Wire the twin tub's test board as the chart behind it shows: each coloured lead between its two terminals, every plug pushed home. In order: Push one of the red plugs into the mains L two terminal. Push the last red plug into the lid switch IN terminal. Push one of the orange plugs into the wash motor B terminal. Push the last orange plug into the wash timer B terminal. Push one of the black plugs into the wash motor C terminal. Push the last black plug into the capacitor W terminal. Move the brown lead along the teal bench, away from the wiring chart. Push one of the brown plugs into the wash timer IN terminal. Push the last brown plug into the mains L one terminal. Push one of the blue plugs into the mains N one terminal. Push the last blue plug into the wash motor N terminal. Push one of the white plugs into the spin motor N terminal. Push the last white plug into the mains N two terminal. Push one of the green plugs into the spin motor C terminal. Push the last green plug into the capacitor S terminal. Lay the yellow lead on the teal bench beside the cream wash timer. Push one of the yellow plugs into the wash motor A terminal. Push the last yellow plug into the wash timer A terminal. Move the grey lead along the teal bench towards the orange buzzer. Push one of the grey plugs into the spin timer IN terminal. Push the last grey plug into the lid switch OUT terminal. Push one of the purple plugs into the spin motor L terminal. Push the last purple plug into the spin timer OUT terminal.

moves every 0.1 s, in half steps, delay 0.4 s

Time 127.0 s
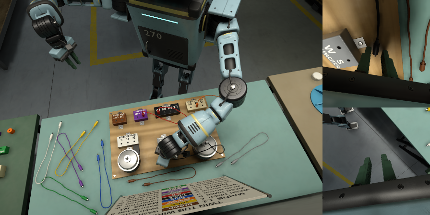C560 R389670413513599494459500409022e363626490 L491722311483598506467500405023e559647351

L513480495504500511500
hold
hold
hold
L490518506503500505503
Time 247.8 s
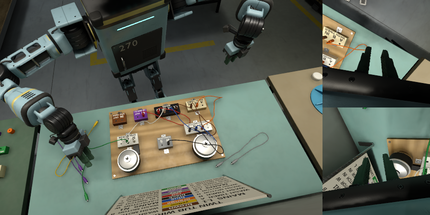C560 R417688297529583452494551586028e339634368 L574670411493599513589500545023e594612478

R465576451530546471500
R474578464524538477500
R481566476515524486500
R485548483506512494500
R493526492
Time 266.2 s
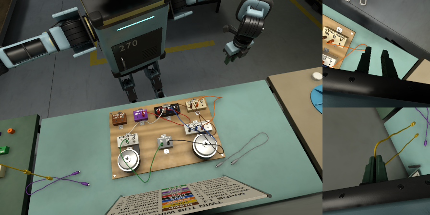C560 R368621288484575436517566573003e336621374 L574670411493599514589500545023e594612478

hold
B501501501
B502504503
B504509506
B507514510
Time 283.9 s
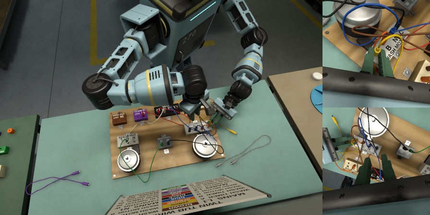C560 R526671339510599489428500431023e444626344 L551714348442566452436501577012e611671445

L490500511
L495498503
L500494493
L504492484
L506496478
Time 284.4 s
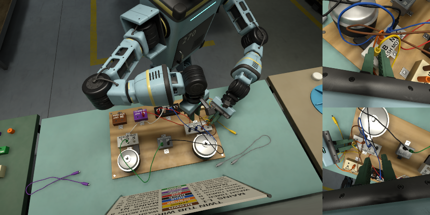C560 R526671339510599489428500431023e444626344 L549714350443566452436501577012e612671446

L503502485
L501510495
L502516499
L500518500
L500516500
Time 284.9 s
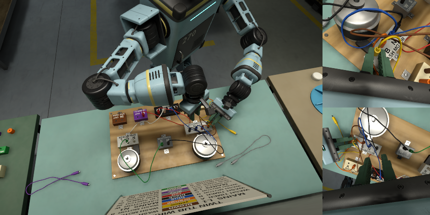C560 R526671339510599489428500431023e444626344 L550713346442566452437501577012e610670444

hold
hold
hold
L500516500
L500522500
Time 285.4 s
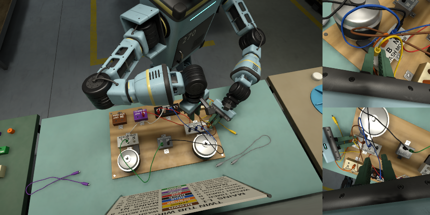C560 R526671339510599489428500431023e444626344 L550715346442566452436501577012e609672444

L500526500
L503530501
hold
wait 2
L501512502
L500504500505500497510
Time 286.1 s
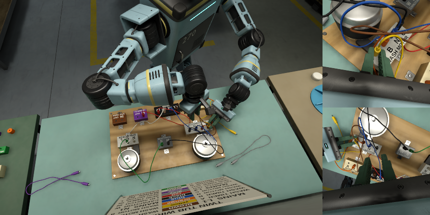C560 R526671339510599489428500431023e444626344 L550717346442565451437501577012e608673445

L500502500503500498508
hold
hold
L504500502
L516484512e526486508
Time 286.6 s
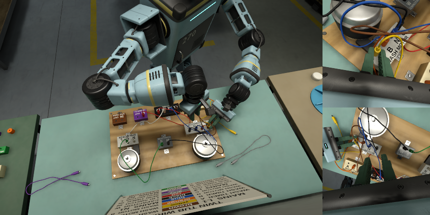C560 R526671339510599489428500431023e444626344 L549716346442565452437500577018e609673445

L530464524e547476517
L543442535500502496500
L544430539496506489500
L533440532488516472500
L517456520480528454504
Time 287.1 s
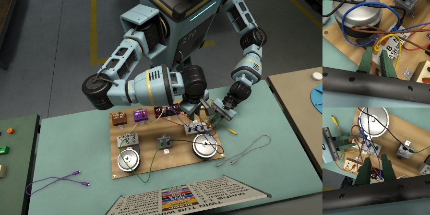C560 R526671339510599489428500431023e444626344 L552714348442566452436501577020e611672445

L504468511479534445500
L503472510483534443500
L504474511486536444500e497430474
L504474511488538444500e492428475
L505478513492540447500e487434478
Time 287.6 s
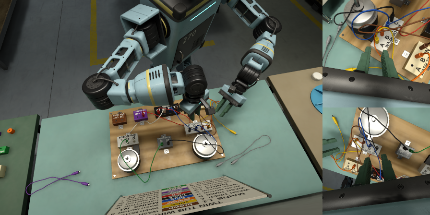C560 R526671339510599489428500431023e444626344 L560699356453574452451524584024e624660449

L507482517497542446500
L508484521498542445500
L509486523501542446500
L510488524504544447500
L511492526508544449500
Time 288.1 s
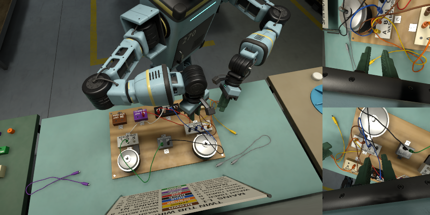C560 R526671339510599489428500431023e444626344 L561692359479587455502547588024e623642443

L512496528511542452500
L513496530514542453500e471452487
L511498531515538459500
L511498531513530467500
L512502532509518479500
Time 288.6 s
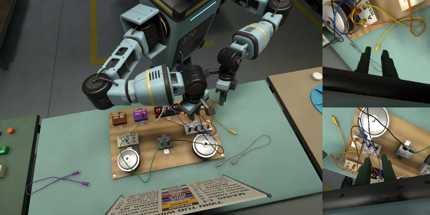C560 R526671339510599489428500431023e444626344 L564689365506592461556529578024e617628439

L512502532504508491500
L509502520
L504500507
hold
hold
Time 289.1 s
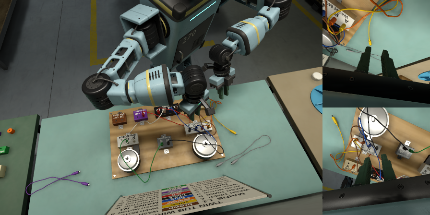C560 R526671339510599489428500431023e444626344 L567689374524591467580501560024e613619437

hold
hold
L509500476500500500505
L522502450
L535510424496502498500e483514487
L540522410492504493500e477520481
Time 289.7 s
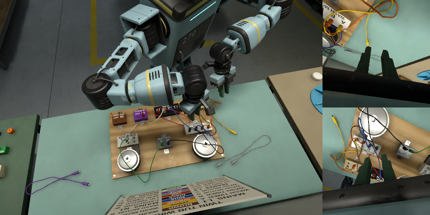C560 R526671339510599489428500431023e444626344 L568689375524591467580501560024e614619438

L539544412488506491500e474538478
L534568427488506491500e476552482
L524572446488506491500e479550487
L513574467490506494500e482550489
L509560479494504497500e487540494
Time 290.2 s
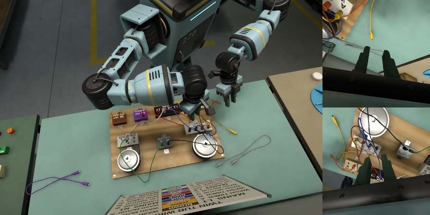C560 R526671339510599489428500431023e444626344 L574691361526590464580500559029e611622435

L505542485
L503526494
hold
hold
hold
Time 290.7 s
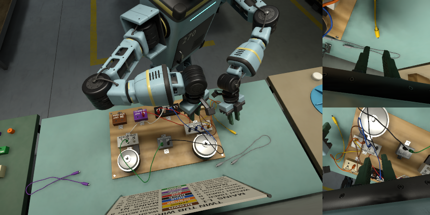C560 R526671339510599489428500431023e444626344 L580708348529585456583500556029e605635431

hold
L504518491493500495500
L509538483488498491500e489538497
L510552481484498488500e486558499
L513554479481498488500e486564504
L510550485485500490500e485560506
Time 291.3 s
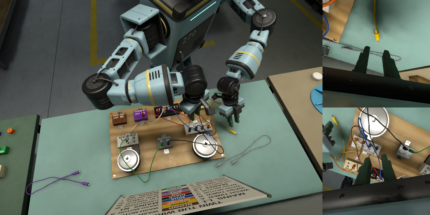C560 R526671339510599489428500431023e444626344 L581711347529585456583500556029e604637431

L503544494493500495500e487548505
L501530497e491532505
L500522500e494524506
L500512500e498514504
L500512500501500502471
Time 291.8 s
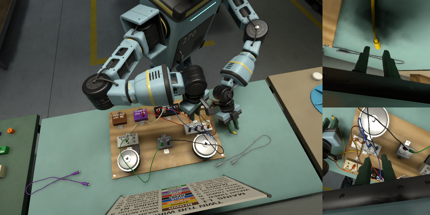C560 R526671339510599489428500431023e444626344 L584724342537575446582500557029e601651431

hold
L499512498501500502500
L499512498
hold
hold
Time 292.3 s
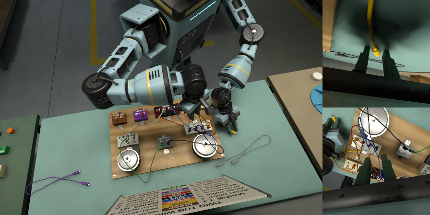C560 R526671339510599489428500431023e444626344 L584727342539573444582499557024e599656432

hold
L497484502
L492452507501498506500
L492410509495490526500e551450512
L488392516491480549500e570448524
L488392516492476562500e573462534
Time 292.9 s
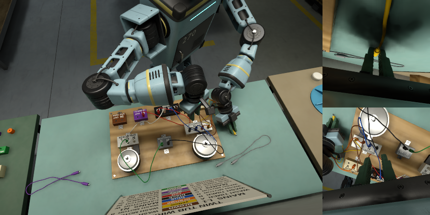C560 R526671339510599489428500431023e444626344 L584727342539573444582499557012e600656432

L485404518495474568500e565478536
L479414524500472567500
L470426536504470567500
L463446547509470567500
L456462556513470566500
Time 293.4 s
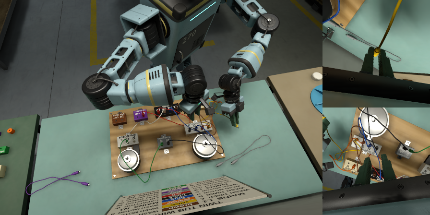C560 R526671339510599489428500431023e444626344 L581706345522580444571526565012e613646437

L450480561518470566500e531536537
L449492564521470564500
L447500568526472564500
L445506569531474561500
L443516573534474559500
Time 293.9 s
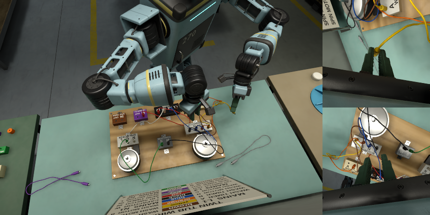C560 R526671339510599489428500431023e444626344 L572689356485584449524554581012e625648447

L443526573538476557500e502564543
L446538566535480549500e497562543
L454546557529486538500e493560539
L465546543520492526500e492548530
L478538529509496511500
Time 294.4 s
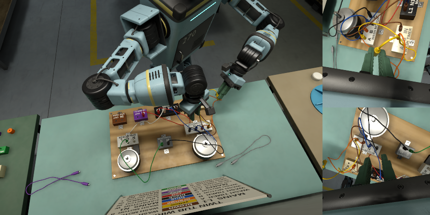C560 R526671339510599489428500431023e444626344 L558689374451577460475532591012e630663457

L487520514504500502500
hold
L500502500
hold
hold
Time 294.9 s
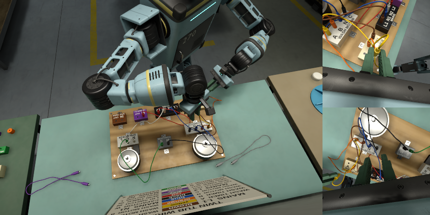C560 R526671339510599489428500431023e444626344 L547700387433567468458501591012e629676466

hold
L500506477
L502512455499500503500
L501526453
L500542465
L499544482
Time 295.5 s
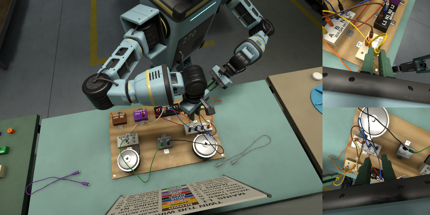C560 R526671339510599489428500431023e444626344 L546701388433567469459500591012e628676466

L500536496
L500530500
L500524500
L500522500
L500520500
